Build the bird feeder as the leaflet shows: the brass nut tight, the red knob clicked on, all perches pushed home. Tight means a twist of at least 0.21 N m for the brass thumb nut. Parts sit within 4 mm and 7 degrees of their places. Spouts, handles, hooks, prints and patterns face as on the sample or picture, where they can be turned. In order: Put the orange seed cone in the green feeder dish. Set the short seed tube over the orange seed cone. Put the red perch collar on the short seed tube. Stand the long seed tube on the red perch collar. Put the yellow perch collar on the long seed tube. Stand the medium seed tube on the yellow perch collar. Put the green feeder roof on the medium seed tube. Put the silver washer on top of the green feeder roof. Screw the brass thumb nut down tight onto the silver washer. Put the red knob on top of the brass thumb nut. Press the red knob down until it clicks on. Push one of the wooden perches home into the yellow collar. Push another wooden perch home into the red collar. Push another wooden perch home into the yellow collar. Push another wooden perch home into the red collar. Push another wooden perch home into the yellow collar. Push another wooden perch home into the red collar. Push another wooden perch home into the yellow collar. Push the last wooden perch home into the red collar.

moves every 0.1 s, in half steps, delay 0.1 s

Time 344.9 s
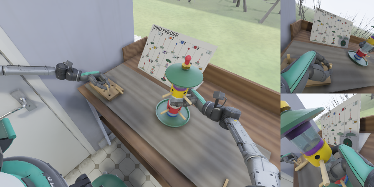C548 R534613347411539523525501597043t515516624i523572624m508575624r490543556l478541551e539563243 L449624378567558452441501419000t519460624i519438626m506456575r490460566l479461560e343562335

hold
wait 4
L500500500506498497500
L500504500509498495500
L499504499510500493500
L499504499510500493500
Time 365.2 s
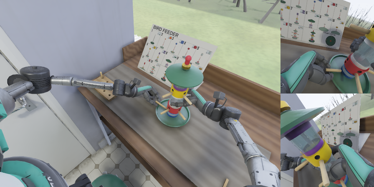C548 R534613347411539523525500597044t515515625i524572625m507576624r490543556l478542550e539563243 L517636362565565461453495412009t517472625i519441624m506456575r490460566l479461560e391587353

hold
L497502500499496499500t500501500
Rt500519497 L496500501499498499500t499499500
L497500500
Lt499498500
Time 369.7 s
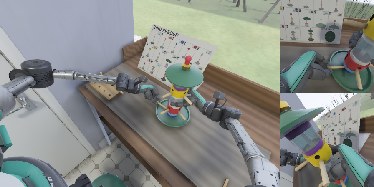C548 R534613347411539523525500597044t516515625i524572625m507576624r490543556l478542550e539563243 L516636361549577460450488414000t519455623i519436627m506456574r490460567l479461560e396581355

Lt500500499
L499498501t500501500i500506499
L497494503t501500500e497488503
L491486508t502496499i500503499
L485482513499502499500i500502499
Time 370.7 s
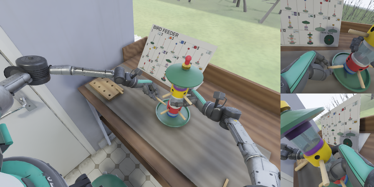C548 R534613347411539523525500597044t516515625i524572625m507576624r490543556l478542550e539563243 L514632366549572451438489422000t521458624i520436626m506456574r490460567l479461560e394577356

L524490529493534477500e542566478
L520494519494530478500
L515494505496518484500
L509498495499508493500
hold
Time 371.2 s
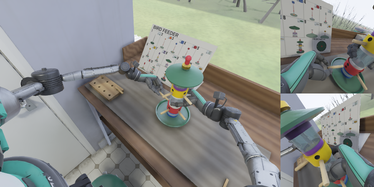C548 R534613347411539523525500597044t516515625i524572625m507576624r490543556l478542550e539563243 L520629371546560434419497441000t521458624i520436627m506456574r490460567l479461560e403589351

L501500499
hold
hold
hold
L504500499501506501500
L506500497503512503500
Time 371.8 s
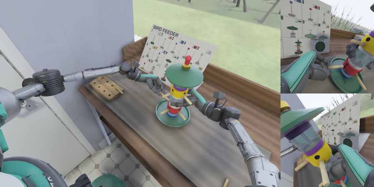C548 R534613347411539523525500597044t516515625i524572625m507576624r490543556l478542550e539563243 L520629371546559434419498442000t521458624i520436627m506456574r490460567l479461560e404589351

L509498495500512503500
L507498493
L505498493500502500500
L503500492
L503500492
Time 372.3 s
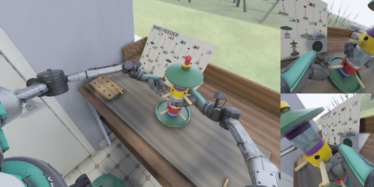C548 R534613347411539523525500597044t516515625i524572625m507576624r490543556l478542550e539563243 L522629369540560431415497447000t521458624i520436627m506456574r490460567l479461560e408589351

L503500492
L503498494
hold
hold
L500500500501502501500
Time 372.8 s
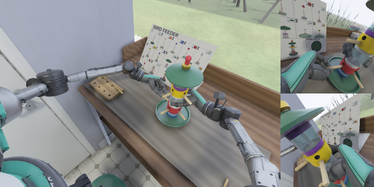C548 R534613347411539523525500597044t516515625i524572625m507576624r490543556l478542550e539563243 L522629368540561431415497447000t521457624i520436626m506456574r490460567l479461560e408589351

L500498503504502502500
L498498504504502502500
hold
L498500504501502501500
hold
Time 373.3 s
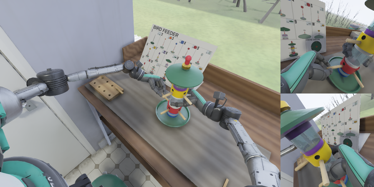C548 R534613347411539523525500597044t516515625i524572625m507576624r490543556l478542550e539563243 L522629368539562432414497449000t522458624i520436626m506456574r490460567l479461560e408589351

hold
L499498501
hold
hold
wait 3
L497502500
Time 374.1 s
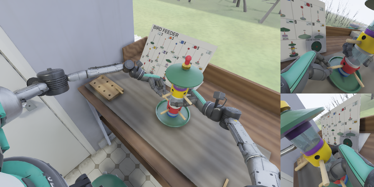C548 R534613347411539523525500597044t516515625i524572625m507576624r490543556l478542550e539563243 L522629369538563432414497449000t522457624i520436626m506456574r490460567l479461560e409588351

L499502499
hold
L503500497
hold
L500500497
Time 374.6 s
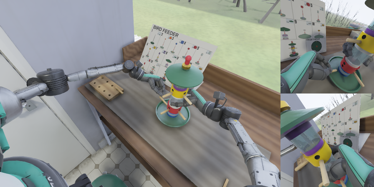C548 R534613347411539523525500597044t516515625i524572625m507576624r490543556l478542550e539563243 L522629369538563432414497449000t522454623i520439626m506456574r490460567l479461560e409589351

hold
hold
L500500500508494503500t496506501i499501500
L501502501515488508500t493516502i497497500
L501504501524482511500
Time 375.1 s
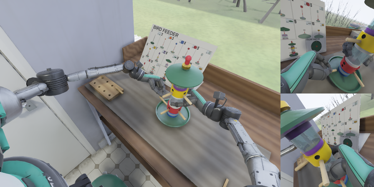C548 R534613347411539523525500597044t516515625i524572625m507576624r490543556l478542550e539563243 L522629369538565434415497448000t521455623i519439626m506456574r490460567l479461560e408588351

L501506501525480512500i497497500
L501508499518488508500t499504500
L501510499508494503500
L501512499
L501510499
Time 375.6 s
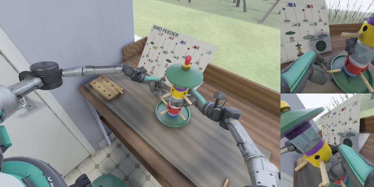C548 R534613347411539523525500597044t516515625i524572625m507576624r490543556l478542550e539563243 L522632369540577450422500437009t515470624i516436626m506456574r490460567l479461560e404582354

L500510500
L500508500
hold
hold
hold
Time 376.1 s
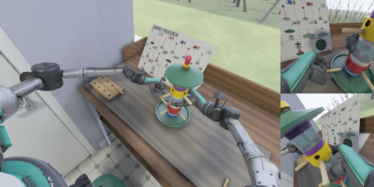C548 R534613347411539523525500597044t516515625i524572625m507576624r490543556l478542550e539563243 L523634369540577451422500437009t515470624i516436626m506456574r490460567l479461560e405583353

hold
hold
L499500501
Rt501518497i499492498m500493499
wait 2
L500502500
L501506499500502500500
L501506499
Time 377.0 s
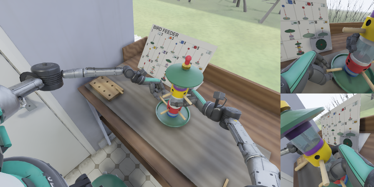C548 R534613347411539523525500597044t516515625i524572625m507576625r490543556l478542550e539563243 L522635369540577451422500437009t515470624i516436626m506456574r490460567l479461560e404584353

L500506500500502500500
hold
hold
hold
L501500499t500495500i500506500
hold
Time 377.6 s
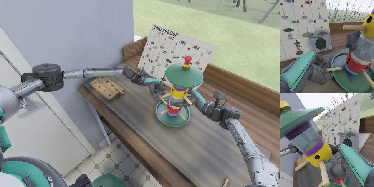C548 R534613347411539523525500597044t516515625i524572625m507576625r490543556l478542550e539563243 L523636369539577450421500438009t515470624i516436626m506456574r490460567l479461560e405584353

Lt500495500i500507500
Lt500495500i501507500
Li501507500
Lt500498499i501505498r500500499
Lt501493497i502509496m500500498r500500498l500500498
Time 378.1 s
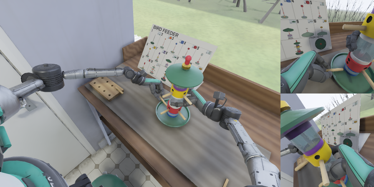C548 R534613347411539523525500597044t516515625i524572625m507576625r490543556l478542550e539563243 L523636369539577450421500438000t515465625i516444627m506456574r490460567l479461560e405584353

Lt502486495i502511495m500500497r500500497l501500497
Lt502484495m500500497r500500497
Lt502484495i502513495m500500497r500500497l501499497
Lt502486496m500500497r500500497
Lm500500497r500500497l500500498
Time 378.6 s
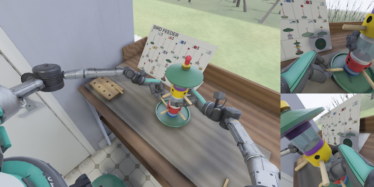C548 R534613347411539523525500597044t516515625i524572625m507576625r490543556l478542550e539563243 L523636369539577450421500438000t515464624i517444626m506456570r490460563l479460556e405584353

Lm500500497r500500497l500500498
hold
Lm500500497r500500497l500499498
L499496501
L498492504499500499500m500500497r499499498l500499498
L498488504493502495500
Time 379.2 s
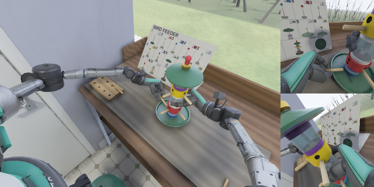C548 R534613347411539523525500597044t516515625i524572625m507576625r490543556l478542550e539563243 L523635369540577450421500438000t515464624i517445626m506456565r491460558l479459553e405584353

L497484506489502494500
L498478507483502491500m500499498r500499499l500499499
L501476507479502486500
Rt499518497 L503480503481504488500
L500486500488502492500r500498499
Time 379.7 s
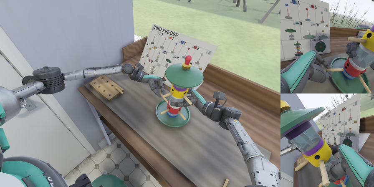C548 R534613347411539523525500597044t516515625i524572625m507576625r490543556l478542550e539563243 L523630370545566440420499440000t515464624i517445626m506455563r490458556l478458551e405587352

L501490499493500495500
L501496499496500498500
hold
hold
hold
L500498497
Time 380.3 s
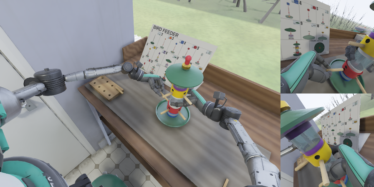C548 R534613347411539523525500597044t516515625i524572625m507576625r490543556l478542550e539563243 L523628370546562436420498441000t515464624i517445626m506455562r490457556l478458551e405589351

L502496496
L503496494
L505498493t503487496
L505500493
L503500494
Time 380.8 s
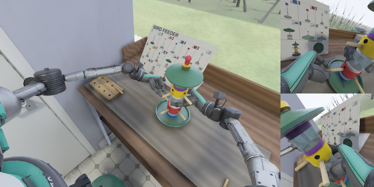C548 R534613347411539523525500597044t516515625i524572625m507576625r490543556l478542550e539563243 L524628369546562436420498441000t516464624i517445626m506455562r490457556l478458551e405589351

L503500494
L503500494
L503500494
hold
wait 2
L503500494
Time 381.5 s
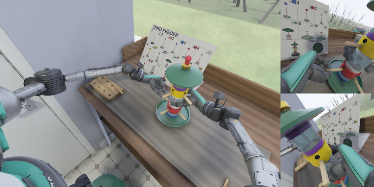C548 R534613347411539523525500597044t516515625i524572625m507576625r490543556l478542550e539563243 L524628368546562436420498440000t515464624i517445626m506455562r490457556l478458551e406589351

L503500492
hold
L503500492t504487496
hold
hold
hold
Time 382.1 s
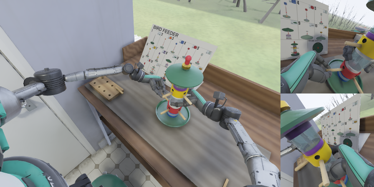C548 R534613347411539523525500597044t516515624i524572624m507576625r490543556l478542550e539563243 L524628368546562436420498440000t515464624i517445626m506455562r490457556l478458551e406589351

R500500497t499515498i499495499m499494498 L502500496t502493498i500507498
Rt499513499i499497500m499495499 L500500500t499500500i500501500
Rt499512499m500497499 Lt500501500i500499500
Rt499511499 Lt500502500i501499500
Rt499510499i500497500 Lt500502500i500498500
Rt499509499 Lt501503500i500497500
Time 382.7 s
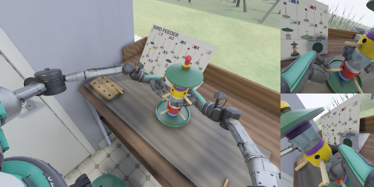C548 R534613347411539523525500597045t516515625i523574625m507578625r490543556l478542551e539563243 L524628368546562436420498441002t515466625i517443626m506455562r490457556l478458551e406589351

Rt499508499m499497499l501499501 Lt500506500i499493499m500501504r500502504l501502502
Lt500504500i499494499r500501503l500501503
Ri499497499r500500501 L499500499494498497500t500502500m500501508r500502507l501502506
L500502497487498495500i499499500m500500505r500500504l500500504e500506497
L502504493479498492500t500499500m500500503r500500504l500501502
